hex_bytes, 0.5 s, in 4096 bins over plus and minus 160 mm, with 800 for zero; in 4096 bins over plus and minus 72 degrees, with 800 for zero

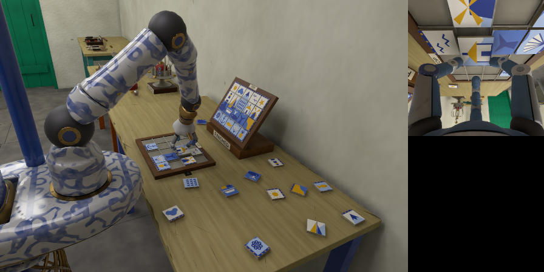R -79 564 999, -18 91 38, -98 -21 3, 46, tips 0 -35 147, 31 19 147, -19 11 143. Base. Camera 626, 2 47 88, 100 -4 0

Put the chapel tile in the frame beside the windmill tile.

8307A389787785D80FC828007CA80C83785181A800800800800800800
